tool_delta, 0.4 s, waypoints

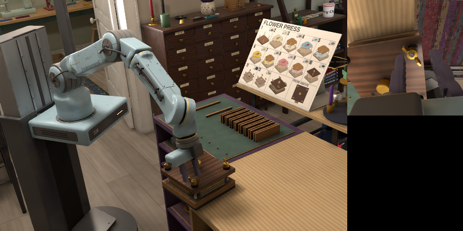R -2 673 1026, 15 97 -17, -77 0 -64, 34. Base. Camera 788, -4 42 90, 100 10 0

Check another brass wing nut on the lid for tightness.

R501483488498498466500 B500500500
